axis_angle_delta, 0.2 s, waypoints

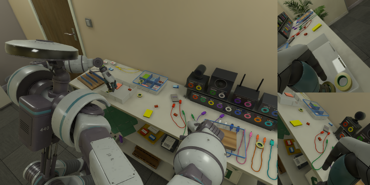R 392 -567 164, 1 -1 -100, 87 50 0, 19, tips 21 31 153, 23 86 155, 9 55 93. L 599 209 26, 0 -1 -100, -1 100 -1, 3, tips 21 -41 153, 24 -75 155, 8 -54 92. Base. Camera -162 -666 943, 60 46 -65, 58 -82 -5

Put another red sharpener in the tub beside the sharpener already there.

right position: 0.0 0.0 0.0; gripper: 1.9; thumb: 0.0 0.0 0.0; index: -0.1 0.0 0.0; middle: 0.0 0.0 0.0
left position: 0.0 0.0 0.6; gripper: 0.3; thumb: 0.0 0.1 0.0; index: 0.0 0.1 0.0; middle: 0.0 0.0 0.0
base: 0.0 0.0 0.0
